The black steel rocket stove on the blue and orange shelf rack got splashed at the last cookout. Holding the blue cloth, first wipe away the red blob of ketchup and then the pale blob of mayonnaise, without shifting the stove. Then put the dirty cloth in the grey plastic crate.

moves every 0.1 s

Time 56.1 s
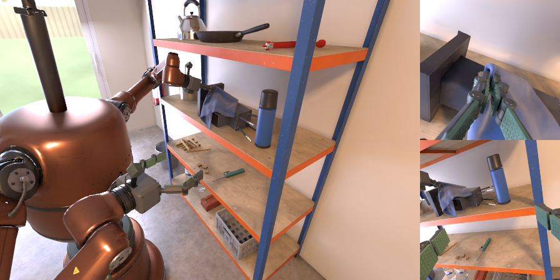C529 R481589367560507580580502440138e392637266 L504575520569537562567499426004e419568554

hold
hold
hold
hold
hold
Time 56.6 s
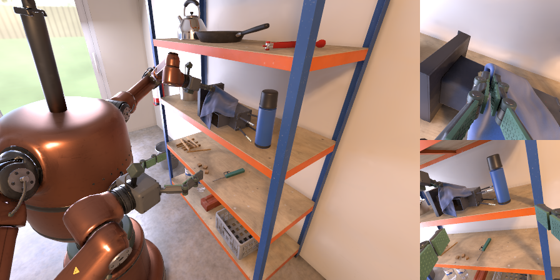C529 R481589367560507580580502440138e392637266 L504575520569537562567499426004e419568554

hold
hold
hold
hold
hold
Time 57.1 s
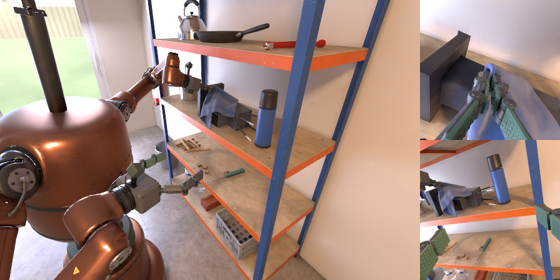C529 R481589367560507580580502440138e392637266 L504575520569537562567499426004e419568554

hold
hold
hold
L509502509
L519504518
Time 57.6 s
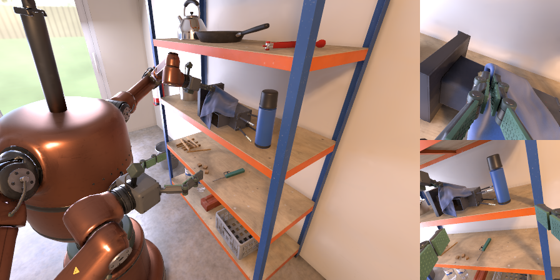C529 R481589367560507580580502440138e392637266 L504575520569537562567499426004e419568554

L530506528e495513504
L535507532
L533508531501500500500
L528510526
L521514519
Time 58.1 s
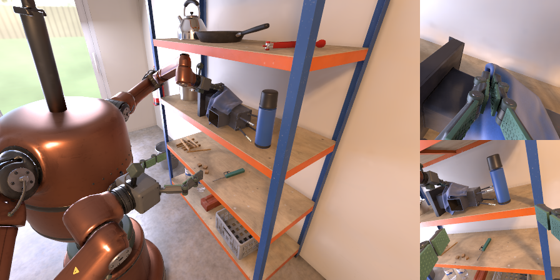C529 R481589367560507580580502440138e391637266 L518579532568538563568500426004e417573555

L514517512
L508519506
L505518504
L503513502
L501508501
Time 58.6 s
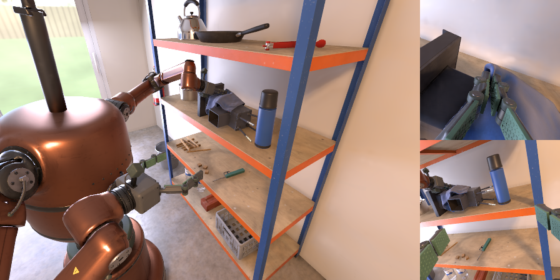C529 R481589367560507580580502440138e391637266 L522585535569537563568500426004e417576555

hold
hold
hold
hold
hold
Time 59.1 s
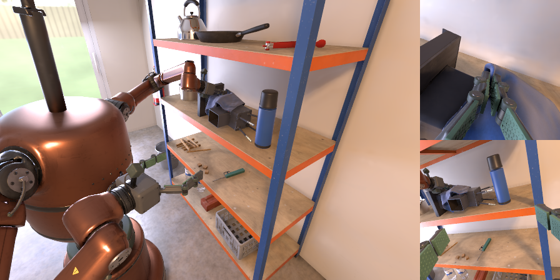C529 R481589367560507580580502440138e391637266 L522585535569537563567500426004e417576556

hold
L497505493
L494506488
L488505491
L484504500
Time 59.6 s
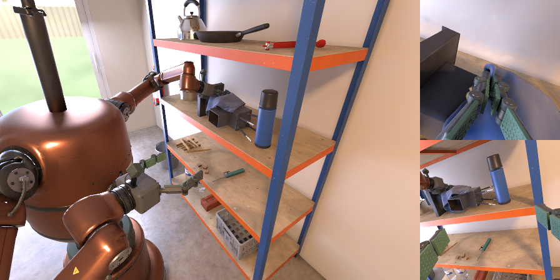C529 R481589367560507580580502440138e391637266 L521585533569536563567500426004e417575555

L486504501
L491504496
L495505490
L495505489
L490504497
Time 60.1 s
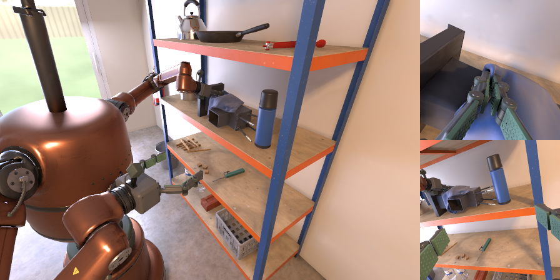C529 R481589367560507580580502440138e392637266 L517586530569536563568500426004e417576556

L486503506
L488503505
L493504497
L500505486
L503506481
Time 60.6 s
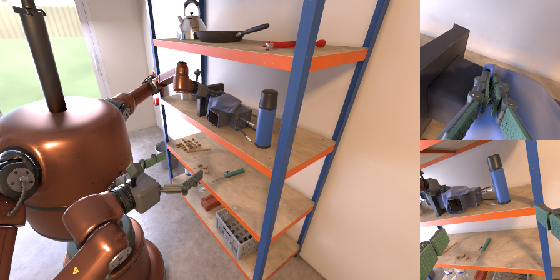C529 R481589367560507580580502440138e392637266 L514586530569536563567499426004e416579556

L498504490
L490503503
L483501514e483533507
Re500501500 L480498520e478528507
L483490522e478515505
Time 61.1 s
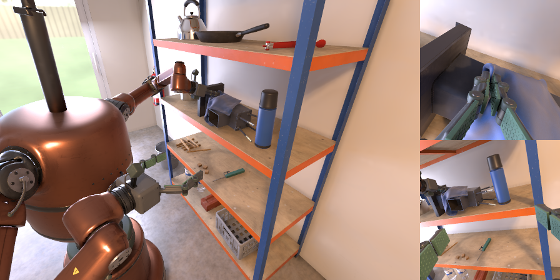C529 R481589367560507580580502440138e391637266 L510585530569537562567499425004e414582557

L490482523e485505503
L507482526e493499501
L523487528
L530498526
L528507521
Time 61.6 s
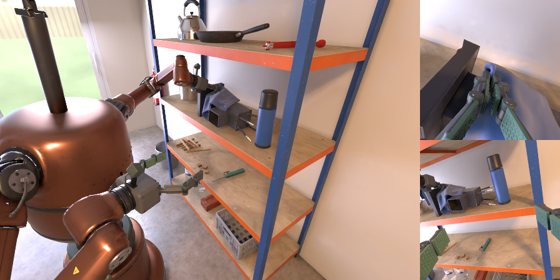C529 R481589367560507580580502440138e392637266 L513580539568538563568500426004e410583557

L518514514
L511517508
L505514504
hold
hold
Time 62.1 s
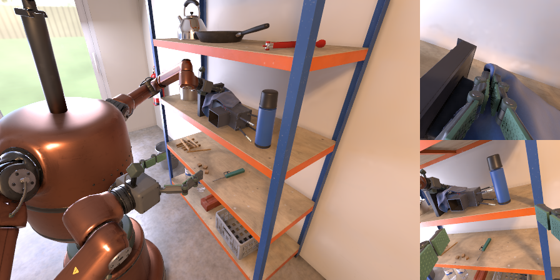C529 R481589367560507580580502440138e392637266 L519585544569537563567500426004e410584558

hold
hold
hold
hold
hold
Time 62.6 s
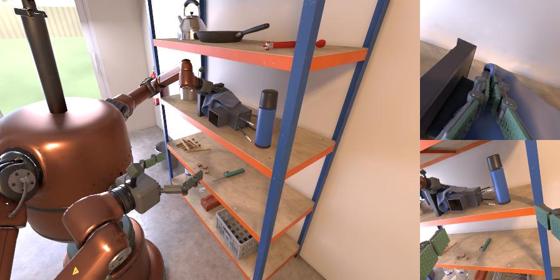C529 R481589367560507580580502440138e392637266 L519585544569537563567500426004e410584558

hold
L508506490
L516507480
L523508471
L525508467e527431483
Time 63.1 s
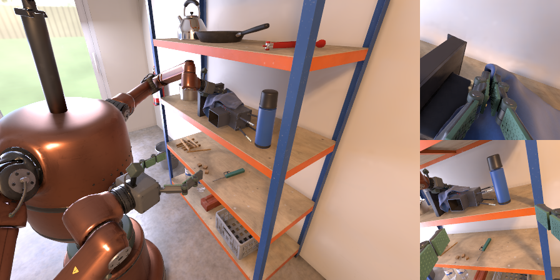C529 R481589367560507579580502439138e392637266 L522585540569536563568500426004e415576556

L523508469e522413474
L520507472e518403463
L507507482
L491505494
L478503510e486571530
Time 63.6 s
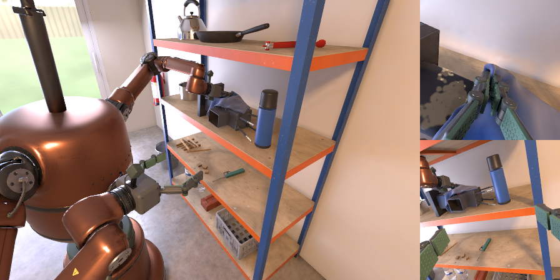C529 R481589366560507580580503440138e392637266 L529586529569536563568501426004e421549547

L470502526e475596536
L466500535e470589526
L463499538e466575517
L472501523e477541508
L488504497
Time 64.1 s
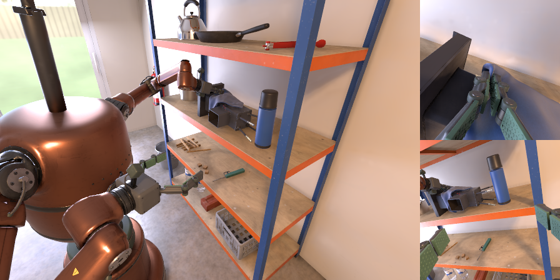C529 R481589367560507580580502440138e391637266 L517585540570537561566499425004e410584557

L506507472
L519508457
L518508459
L509507467
L496505484
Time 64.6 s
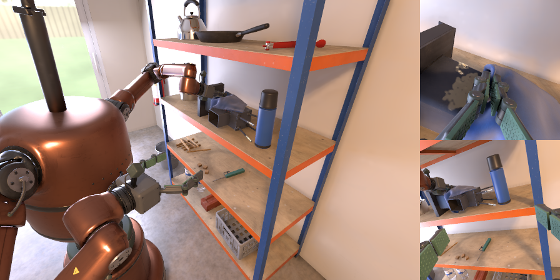C529 R481589367560507580580502439138e391637266 L521586526569535564568500427004e419558551

L484503505e491537512
L477502523e478575524
L470500538e468584522
L469499537
L475501517
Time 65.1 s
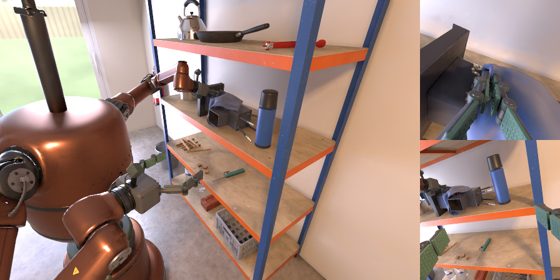C529 R481589367560507580580502440138e392637266 L513585533570537561566499425004e412581557

L487504492
L504507471
L514506461
L515499462
L508490467
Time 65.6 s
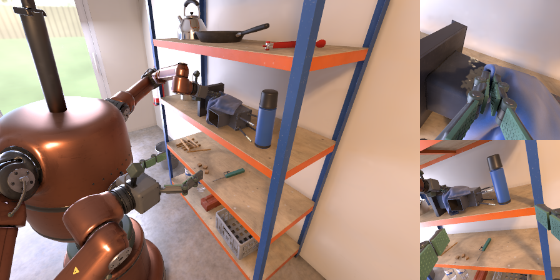C529 R481589367560507580580502440138e392637266 L513586524568536563568500427004e418566554

L496479473498503501500
L486473475498507501500
L480476473498514501500
L479482471499519501500e494549514
L479487468500522501500e494551512
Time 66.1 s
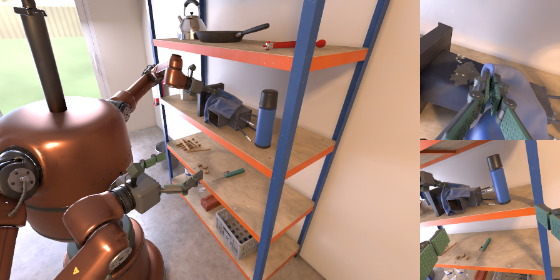C529 R481589367560507580580502440138e392637266 L509577513575539553558499418004e419566553

L480489469500522501500e493546509
L483492474500519501500
L487495481500514501500
L493497489
hold
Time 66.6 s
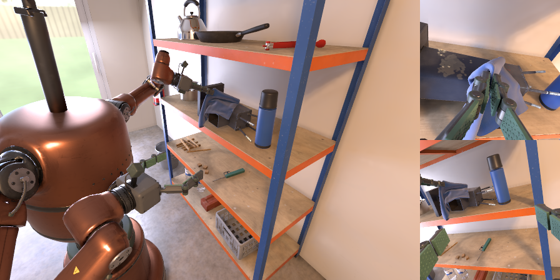C529 R481589367560507580580502440138e392637266 L502574503585541533536500407004e417580556

hold
L500500500500501500500
L500500500
hold
hold
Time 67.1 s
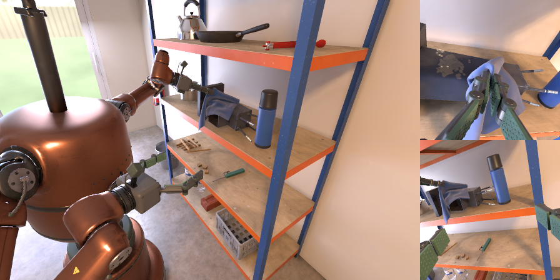C529 R481589367560507580580502440138e392637266 L502574502585541532535500406004e417581556

hold
hold
L500500500500501500500
hold
hold
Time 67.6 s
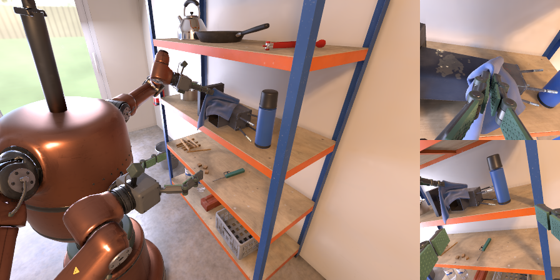C529 R481589367560507580580502440138e392637266 L502574502586541532535500406004e417581556

hold
hold
hold
hold
hold
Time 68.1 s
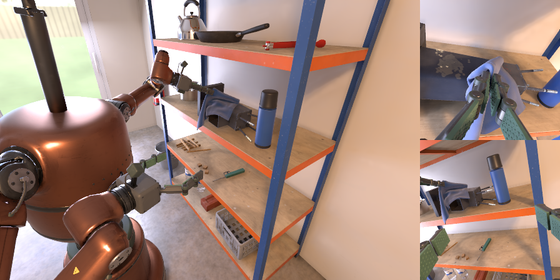C529 R481589367560507580580502440138e392637266 L502574502586541532535500406004e417581556

hold
hold
hold
hold
hold
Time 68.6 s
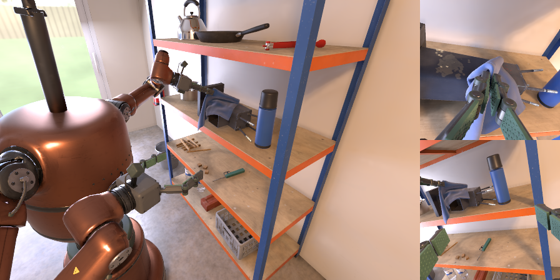C529 R481589367560507580580502440138e392637266 L502574502586541532535500406004e417581556

hold
hold
hold
hold
hold
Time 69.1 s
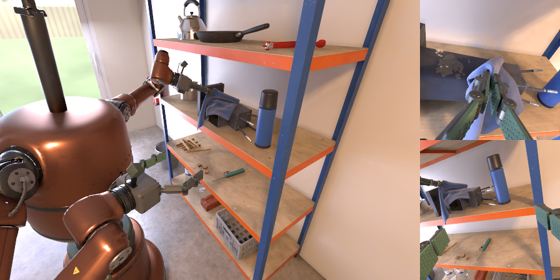C529 R481589367560507580580502440138e392637266 L502574502586541532535500406004e417581556

hold
hold
hold
hold
hold
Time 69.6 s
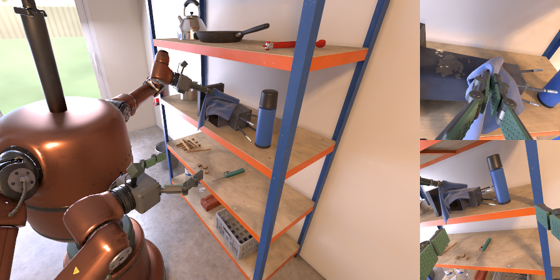C529 R481589367560507580580502440138e392637266 L502574502586541532535500406004e417581556

hold
hold
hold
hold
hold
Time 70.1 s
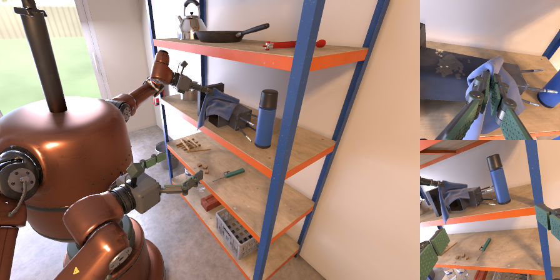C529 R481589367560507580580502440138e392637266 L502574502586541532535500406004e417581556

hold
hold
hold
hold
hold
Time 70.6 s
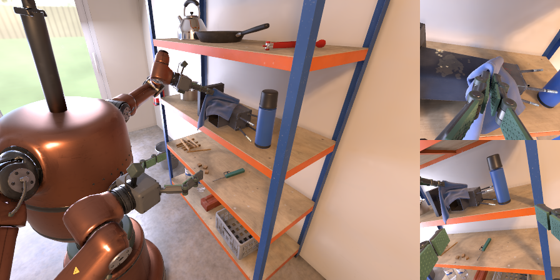C529 R481589367560507580580502440138e392637266 L502574502586541532535500406004e417581556

hold
hold
hold
hold
hold
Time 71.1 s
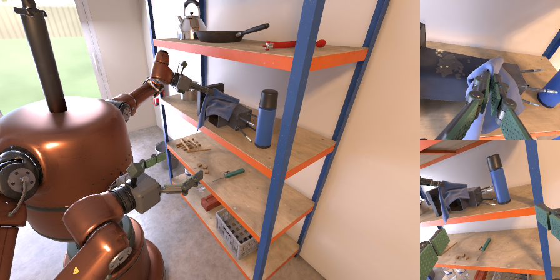C529 R481589367560507580580502440138e392637266 L502574502586541532535500406004e417581556

hold
hold
hold
hold
hold
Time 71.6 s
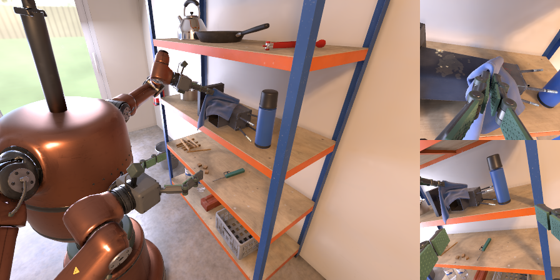C529 R481589367560507580580502440138e392637266 L502574502586541532535500406004e417581556

hold
hold
hold
hold
hold
